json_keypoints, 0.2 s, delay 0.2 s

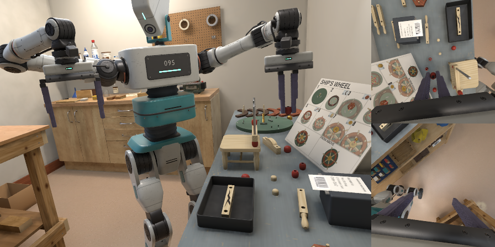R 285 -389 246, 0 0 -100, 0 -100 0, 128. L 587 184 215, 4 0 -100, -69 -72 -3, 19. Base. Camera 1090 -437 392, -86 44 -25, 48 87 -9
{"right": {"points": [284.8, -389.1, 365.9, 284.8, -315.1, 245.8, 284.8, -463.1, 245.9]}, "left": {"points": [582.7, 184.2, 335.2, 573.5, 170.4, 214.8, 600.5, 198.3, 215.8]}, "base": [0.0, 0.0, 0.000]}

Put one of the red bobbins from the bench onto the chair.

{"right": {"points": [284.8, -389.2, 365.8, 284.8, -315.2, 245.8, 284.9, -463.2, 245.9]}, "left": {"points": [526.3, 137.0, 407.7, 525.6, 130.5, 287.5, 539.4, 145.0, 288.3]}}
